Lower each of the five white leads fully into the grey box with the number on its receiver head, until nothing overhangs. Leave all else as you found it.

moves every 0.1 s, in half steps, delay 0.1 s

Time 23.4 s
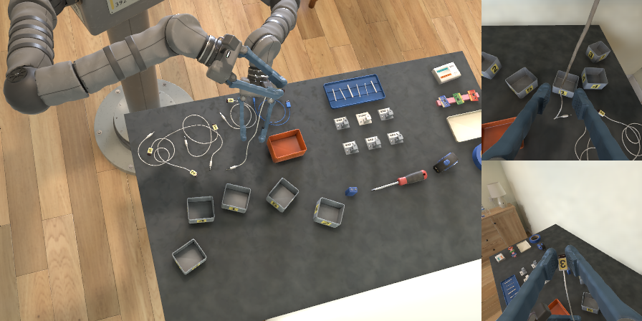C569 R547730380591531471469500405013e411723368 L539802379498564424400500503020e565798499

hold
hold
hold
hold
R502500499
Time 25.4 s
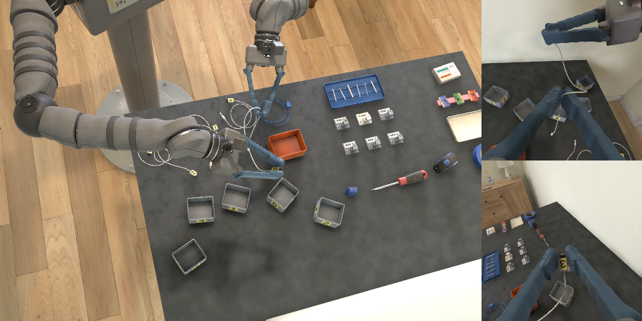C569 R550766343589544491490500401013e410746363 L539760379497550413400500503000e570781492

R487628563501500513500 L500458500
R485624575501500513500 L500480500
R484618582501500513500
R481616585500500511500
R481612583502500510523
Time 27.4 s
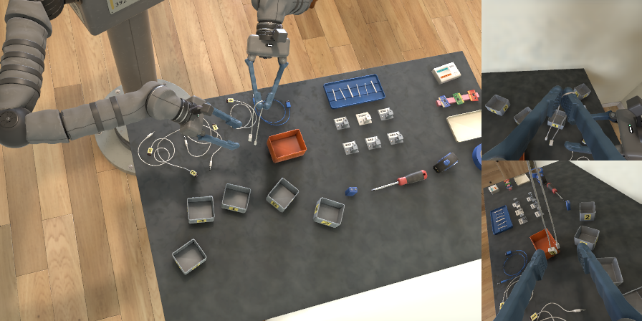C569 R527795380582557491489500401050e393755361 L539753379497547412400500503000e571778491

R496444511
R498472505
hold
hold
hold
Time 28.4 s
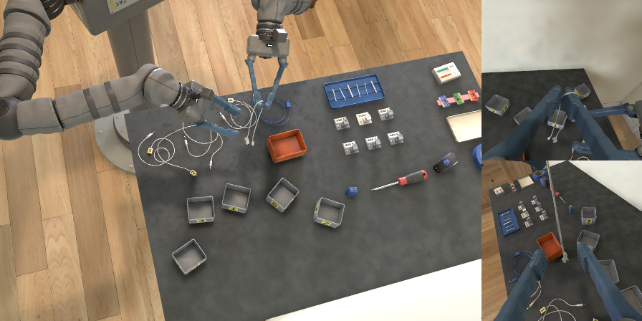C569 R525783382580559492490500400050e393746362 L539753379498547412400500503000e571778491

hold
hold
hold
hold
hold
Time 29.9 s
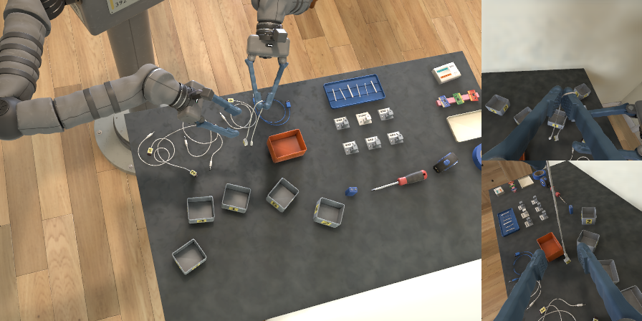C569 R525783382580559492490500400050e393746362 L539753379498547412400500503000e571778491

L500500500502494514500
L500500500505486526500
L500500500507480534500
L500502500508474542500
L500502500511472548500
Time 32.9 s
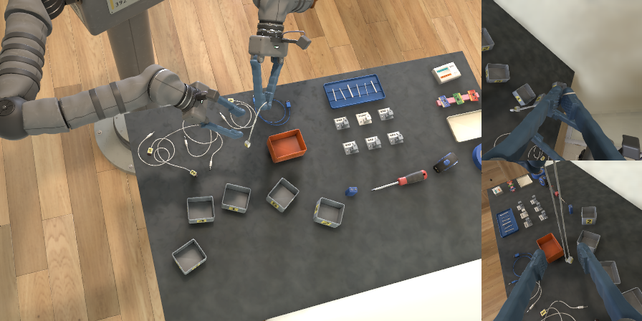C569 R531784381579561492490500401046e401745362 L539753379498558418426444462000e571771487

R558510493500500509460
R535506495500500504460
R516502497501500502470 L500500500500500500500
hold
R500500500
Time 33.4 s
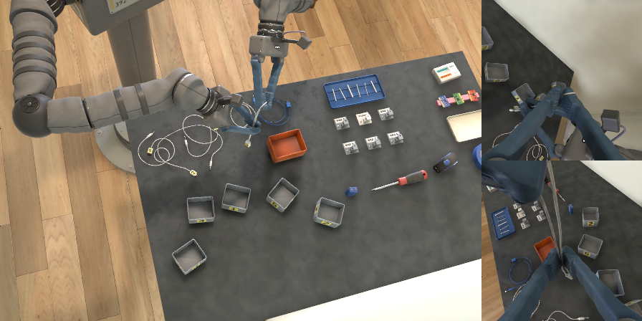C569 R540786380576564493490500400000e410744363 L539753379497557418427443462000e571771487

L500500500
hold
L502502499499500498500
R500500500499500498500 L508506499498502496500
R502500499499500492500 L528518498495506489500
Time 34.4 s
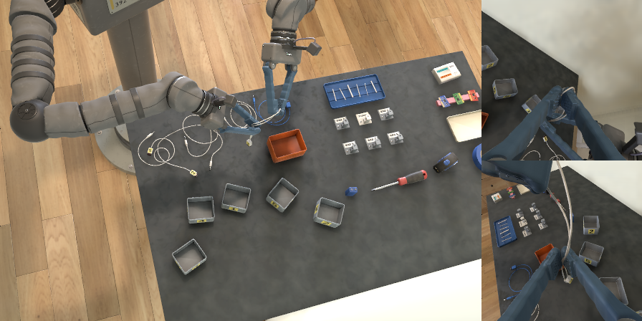C569 R540785380585552491490500401000e404753362 L552762378497551414415454476000e571785497

R500498500496500462500 L565616499490524454500
R500498500496500462500 L545626497495524454500
R500498500498500466500 L515632500497522455500e472572545
R500498500498500470500 L489632500499520459500e467572539
R500498500498500477500 L457626502498518466500e460572533
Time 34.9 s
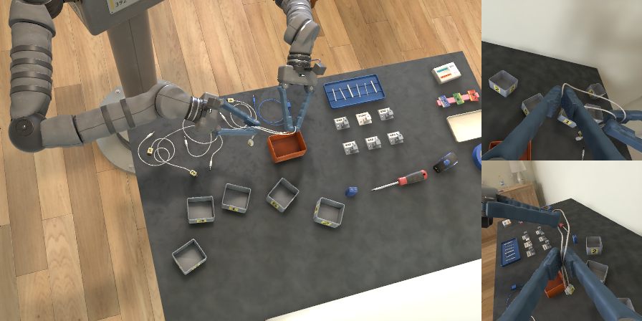C569 R541785380595529490490500401000e398772363 L563787378497547412402483495000e566801508

L435616503498514472500e458568528
R497494499499500492500 L418602504500508480500e455564518
L411588503501504488528e453560508
L418570504e457550502
L435556503
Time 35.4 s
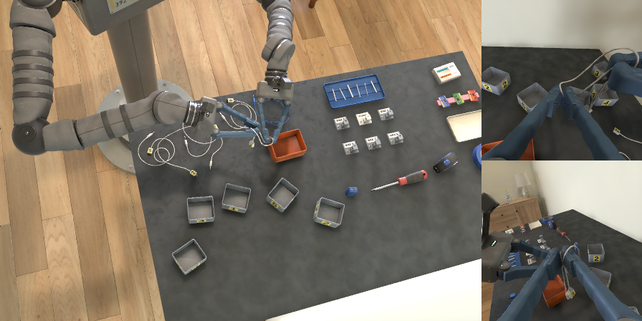C569 R541787380597523490490500401001e397778365 L550805378496545411400499503000e559811511

R498490501 L458528499
hold
hold
L498500501
hold
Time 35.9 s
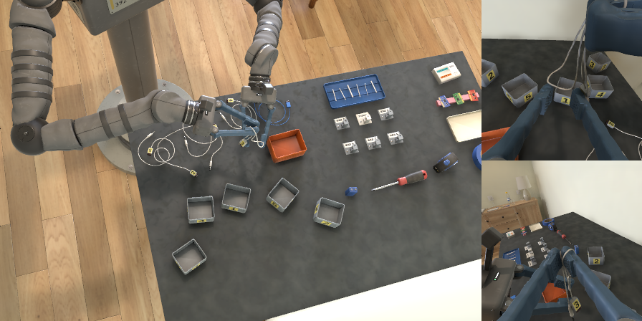C569 R540785380597521490490500401001e397777365 L541812378497547412400500503028e554816511

hold
hold
hold
hold
hold
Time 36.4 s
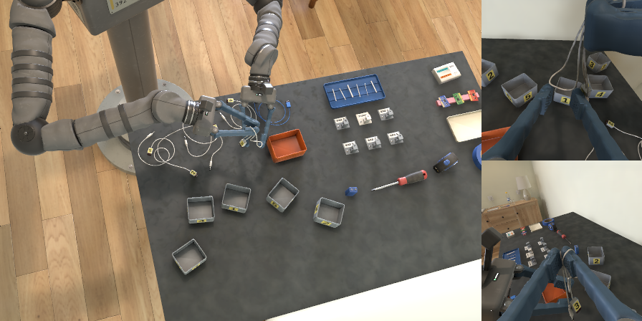C569 R541785380597521490490500401001e397777365 L541813379497547412400500503028e554816511

hold
hold
hold
hold
L500490504
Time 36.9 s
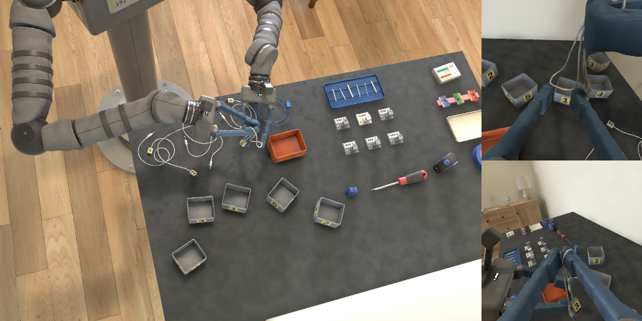C569 R541785380597521490490500401001e397777365 L541812379497547412400500503028e554816511

L499480513
L501462532
R499500498 L504450553502500499508
R496502491507504501500 L513440577502496499500e534470551
R488504479515510504500 L521438596504492498500e537466567
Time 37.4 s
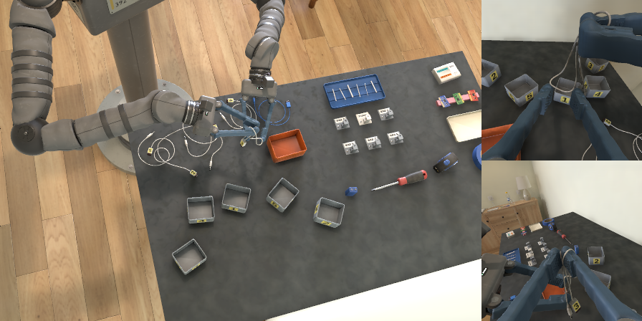C569 R540785380597521490490500401001e397777365 L541807383497547412400500503028e557814514

R479508459528518509500 L540446607504486500500e537460582
R469512442542528514500 L558456614507480501500e539450592
R463514427551534516500 L572464617509474500500e538442599
R457518420556540516500 L580468618512470501500e533436602
R456518417557544514500 L581470617512468501500
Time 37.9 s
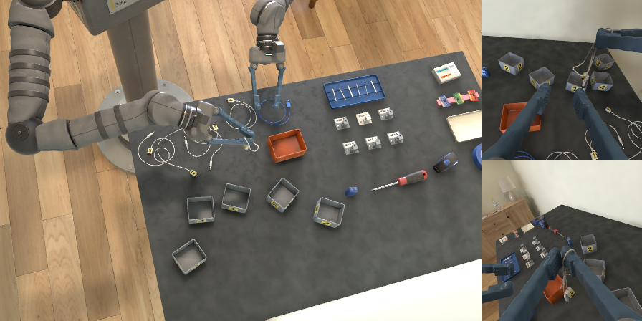C569 R536787371594530482476520405001e394775364 L550796405507550413400500492036e565805531

R456518417559546513500 L584472618512468501500
R457518419558548511500 L584472618510468502500e519408614
R456518417557550509500 L587470619511466504500e510396619
R456518417554552508500 L584470618511466504500e500380621
R456516417554554508500 L581470617511468504500e489364621
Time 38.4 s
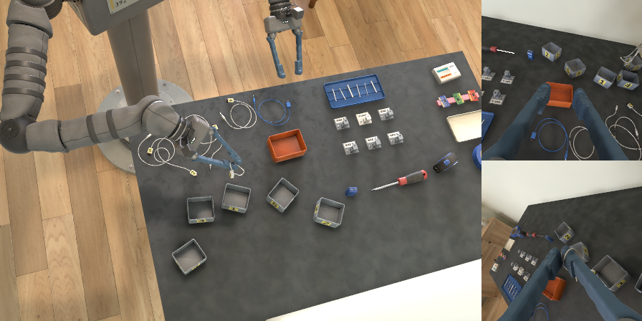C569 R527791354582548470446552434001e391771363 L567790430525556421405500469036e570788555

R454518418553556507500 L571474604510472502500e480390601
R455516419553558505500 L558478584508478503500e477442570
R454516418553560505500 L538486555505484502500
R455516419550562504500 L524492533
R455518419549564502500 L512496517
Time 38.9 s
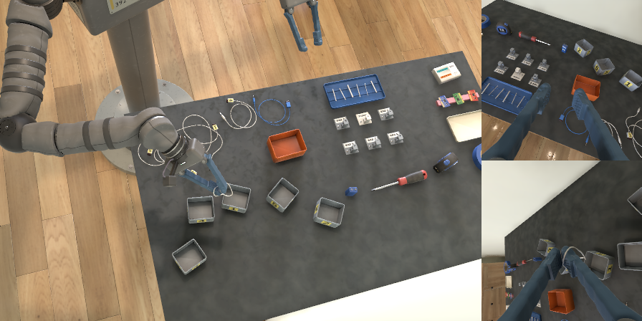C569 R516794335564567462426566491001e393766362 L582785450538561431413500451036e566771575

R455518419547566501500
R455518419547566501500
R455516419544568500500
R453516420544570500500
R454516422541570499500
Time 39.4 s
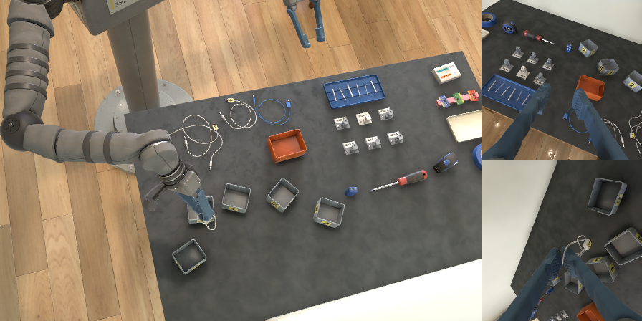C569 R506798318545580461435559548001e398762362 L583784452539561432413500450036e565772575

R457514425539568500500
R460514430535564500500
R468510444526552499500
R478508462518538501500
R486504480509522500500
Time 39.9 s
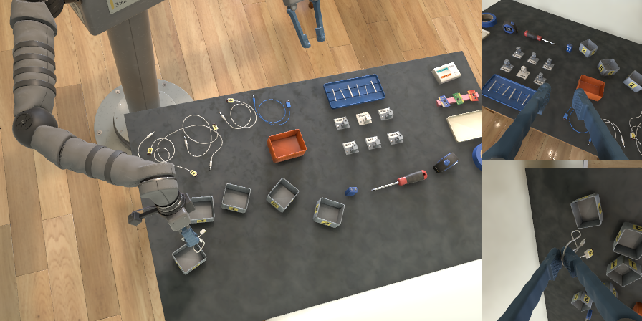C569 R499801304530589467464543583000e405759362 L583784452540561432413500450036e565772575

hold
hold
R499500498
hold
hold
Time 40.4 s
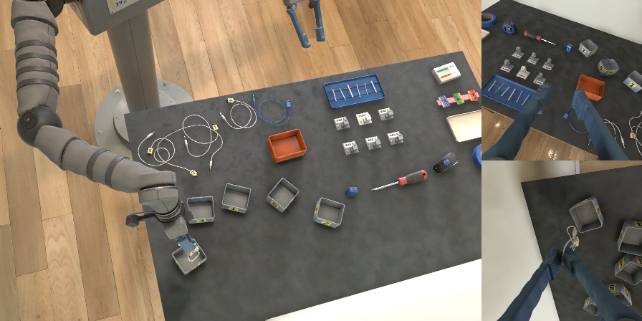C569 R497801302527591467472540588000e408758362 L583784452539561432413500450036e565772575

hold
hold
hold
hold
hold
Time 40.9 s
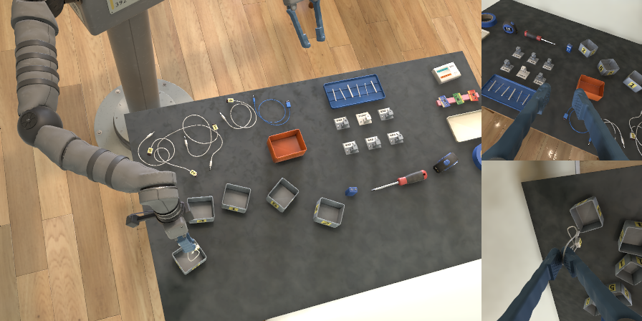C569 R497801302527591467472540587000e408758362 L583784452539561432413500450036e565772575

hold
hold
hold
hold
hold
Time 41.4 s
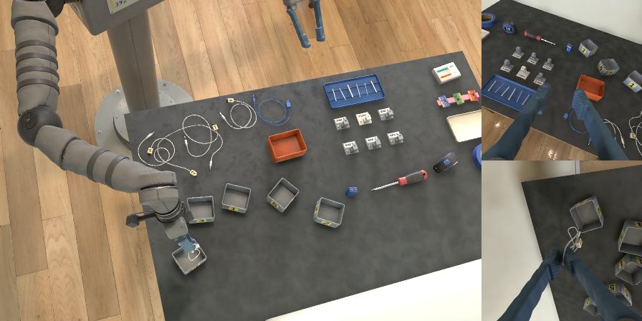C569 R497801302527591467472540587000e408758362 L583784452539561432413500450036e565772575

hold
hold
hold
hold
hold
hold
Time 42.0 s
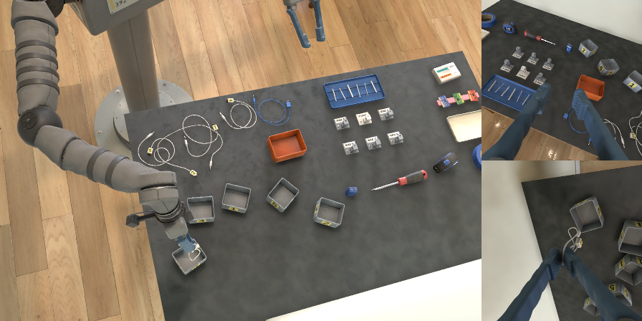C569 R497801302527591467472540587000e408758362 L583784452539561432413500450036e565772575

hold
hold
hold
hold
hold
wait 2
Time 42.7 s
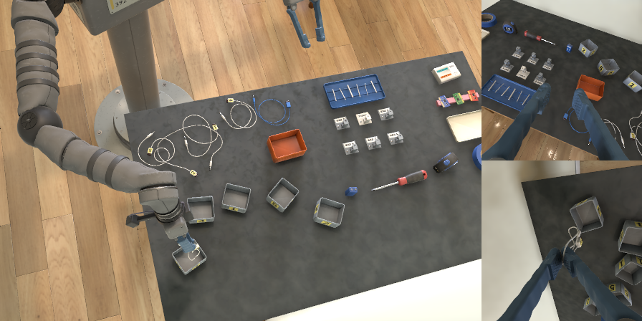C569 R497801302527591467472540587000e408758362 L583784452539561432413500450036e565772575

hold
hold
hold
hold
hold
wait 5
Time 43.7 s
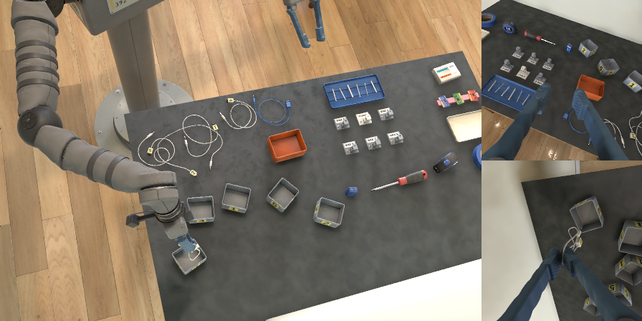C569 R497801302527591467472540587001e408758362 L583784452539561432413500450036e565772575

hold
hold
hold
hold
hold
hold
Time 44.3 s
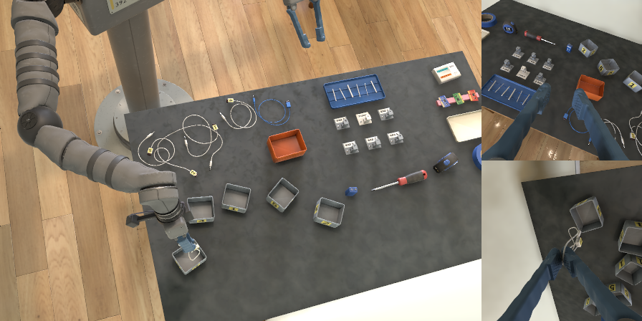C569 R497801302527591467472540587001e408758362 L583784452539561432413500450036e565772575

hold
hold
hold
hold
hold
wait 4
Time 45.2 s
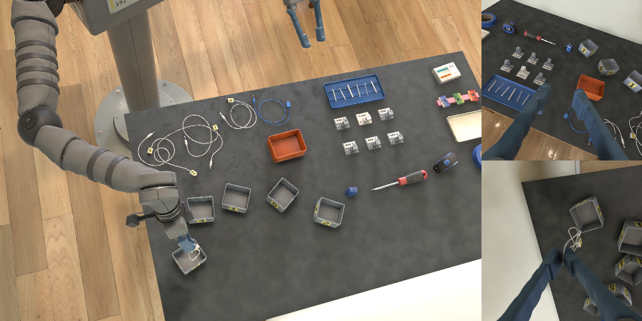C569 R497801302527591467472540587001e408758362 L583784452539561432413500450036e565772575

hold
hold
hold
hold
hold
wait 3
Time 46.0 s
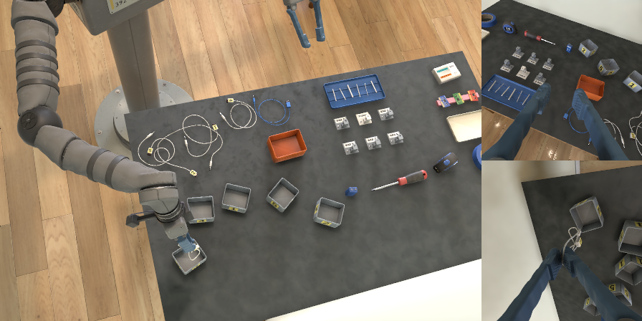C569 R497801302527591467472540587001e408758362 L583784452539561432413500450036e565772575

hold
hold
hold
hold
hold
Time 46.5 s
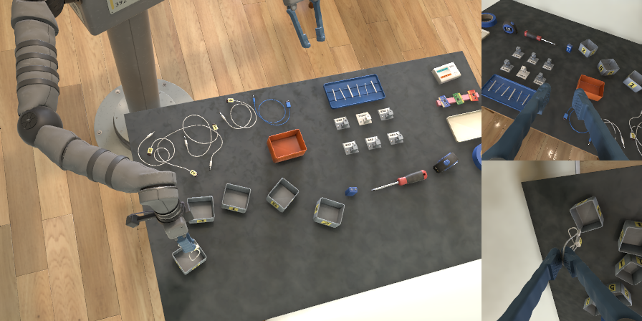C569 R497801302527591467472540587001e408758362 L583784452539561432413500450036e565772575

hold
hold
hold
hold
hold
hold
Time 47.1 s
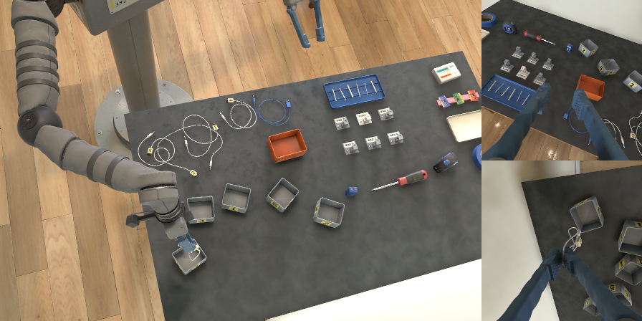C569 R497801302527591467472540587001e408758362 L583784452539561432413500450036e565772575

hold
hold
hold
hold
R492500501
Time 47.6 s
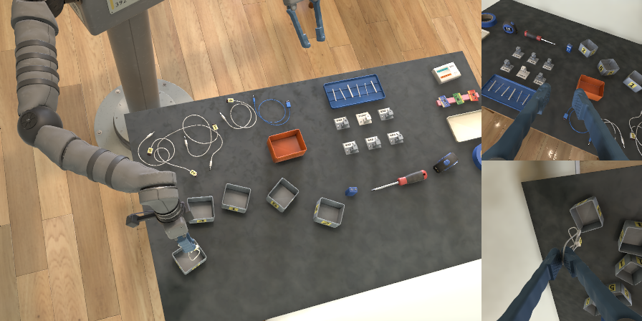C569 R497801302527591467472540587001e408758362 L583784452539561432413500450036e565772575

R485500500
R477504502
R477510502
R484528503
R491550500
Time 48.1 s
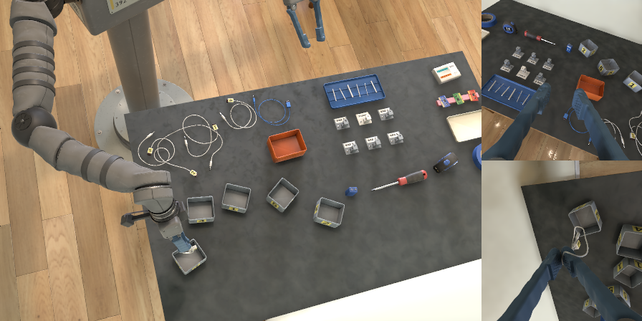C569 R493803302527591467472540587001e403759362 L583784452539561431413500450036e565772575

R497578499
R500596500500498500500
R503602501497488503500
R506600499493472510500
R511590500486446522500e519534507
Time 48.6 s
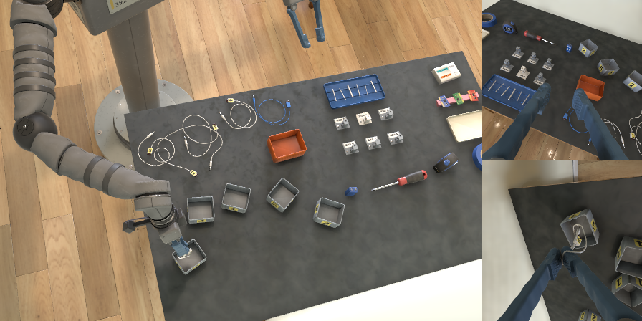C569 R493819302527591468469540586001e402766363 L583784452539561432413500450036e565772575

R515580500479420531500e528526509
R520572500475400538500e535522510
R522568499472388541500e541524512
R521566497471382542500e541524512
R517564499470378540500e536522512
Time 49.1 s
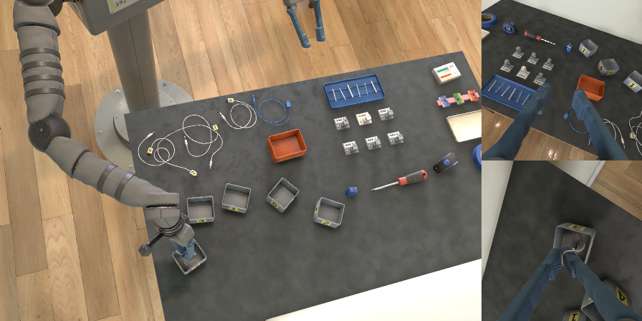C569 R497837302524592470412534534001e411773365 L583784452540561432413500450036e565772575

R512564497470378540500
R508564494469380538500
R506556495472390535500
R505550496474406529512
R503536497480432520500
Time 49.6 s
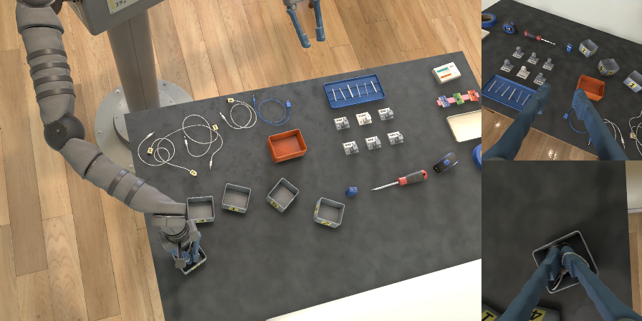C569 R499849301524593472410510458001e416777367 L583784452540561432413500450036e565772575

R499532498489458514500
hold
hold
hold
R502500499499500498500
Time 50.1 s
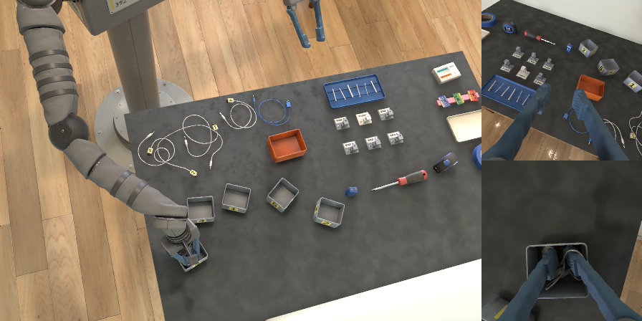C569 R499853300523593471423500436013e418779369 L583784452539561432413500450036e565772575

hold
R498494501
R494482507
R490468511
R485452516
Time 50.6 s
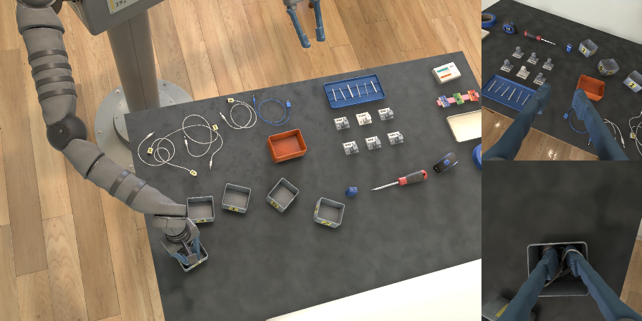C569 R499850301524593471423500436013e415779368 L583784452539561431413500450036e565772575

R482438519500500500513
R483430521
R485432520
R489448514
R493466508e486478493
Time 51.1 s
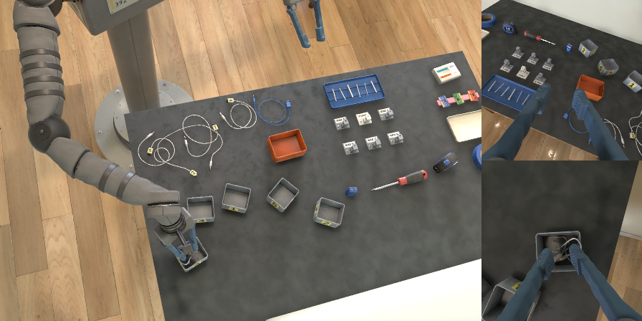C569 R495837305524592471423500436026e407774365 L583784452539561431413500450036e565772575

R497482503
hold
hold
hold
hold
R497504484500500500474
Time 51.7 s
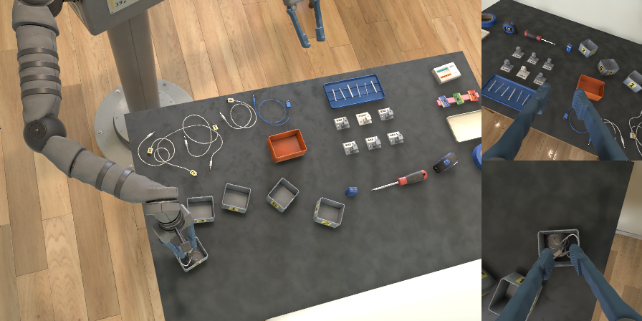C569 R495835306524593471423500436026e406772364 L583784452539561432413500450036e565772575

R496506467
R494512448
R493514442
R494514452
R495512469
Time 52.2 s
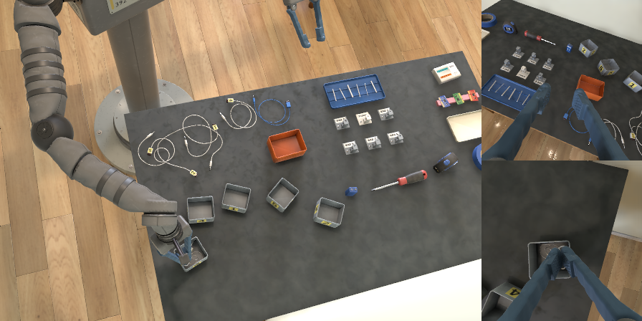C569 R494837296524593472423500436000e412772365 L583784452540561432413500450036e565772575

R500518491
R508522503
R518528516
R524530524
R524536529
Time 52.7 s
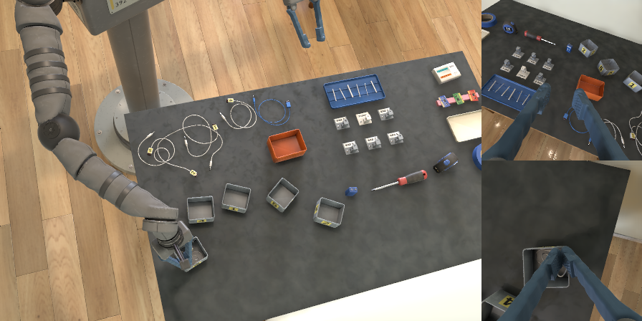C569 R495841296524593471423500436000e414774366 L583784452539561432413500450036e565772575

R521542528
R516546521
R510546517
R503526516
R494496516500500500526
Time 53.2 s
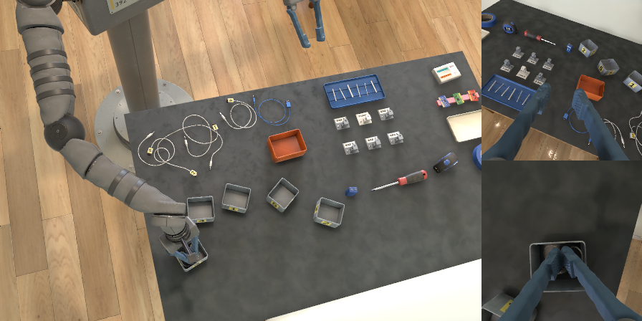C569 R499851302524593471423500436000e416779368 L583784452539561432413500450036e565772575

R487456519
R480428524
R478418525e449460479
R480424524
R486450517
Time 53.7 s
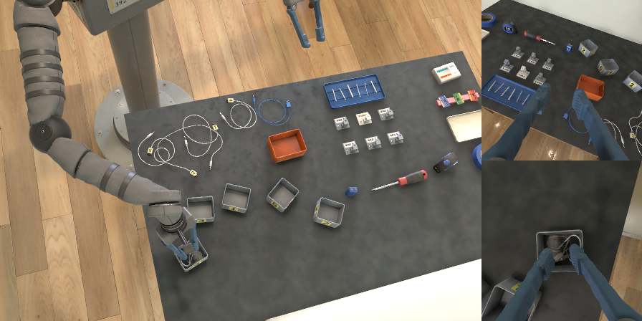C569 R496838306524592470423500436026e406774365 L583784452539561431413500450036e565772575

R493472510
hold
hold
hold
hold
R503498516499496498500
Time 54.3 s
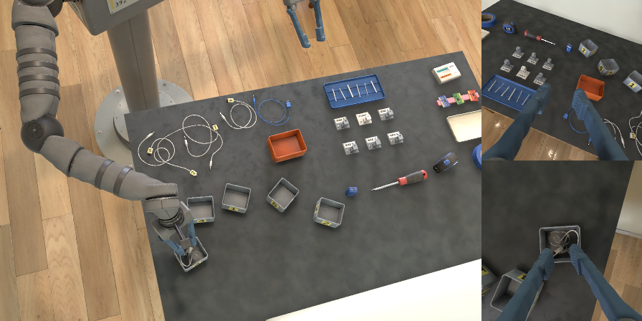C569 R495835307524593471423500436026e405772364 L583784452539561432413500450036e565772575

R506496537499492498500
R511492572497486497500
R514488599496482495500
R517486624493478494500
R517484635495474494500
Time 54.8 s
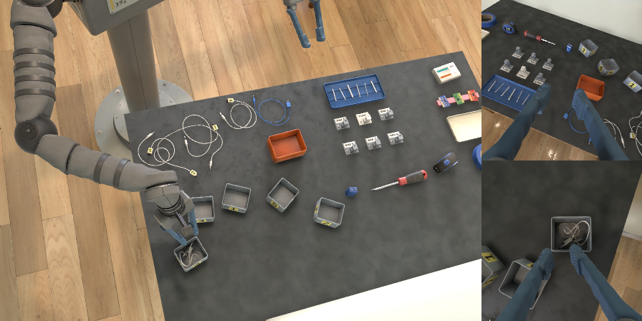C569 R497833320528591471428500430026e397773364 L583784452539561431413500450036e565772575

R520484640495472494500
R520484642497472493500
R521490644497472493500
R519496645497472493500
R519506645497472493500
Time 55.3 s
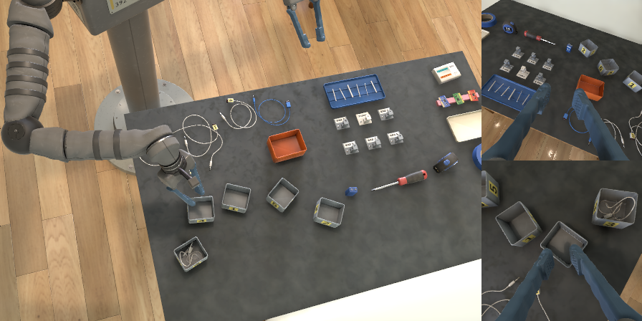C569 R501830349538588473443500418026e392774364 L583784452539561431413500450036e565772575

R520512642496472491500
R520516642496472491500
R521518644496472491500
R521518644499474492500
R520520642499474492500
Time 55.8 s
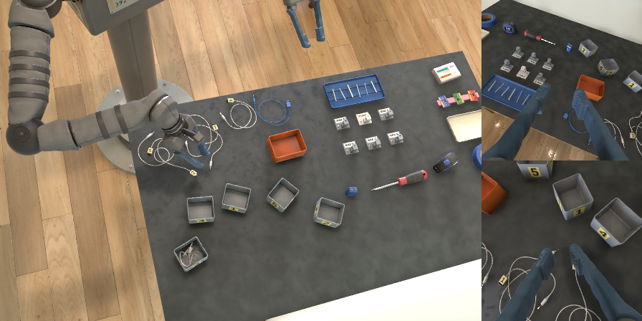C569 R505832376548585478459499409026e394779365 L583784452539561432413500450036e565772575

R519520643499472492500
R519520643498472490500
R519518645498472490500
R521518644500472489500
R521518644500472489500
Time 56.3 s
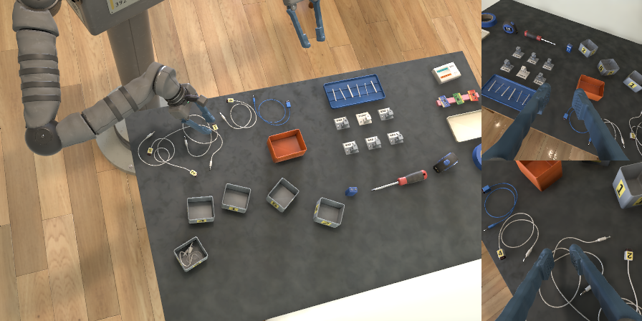C569 R509837410557581488480499402026e405790370 L583784452539561432413500450036e565772575

R519518639500474491500
R516516622500476491500
R513512602501480493500
R508508567
R504506538
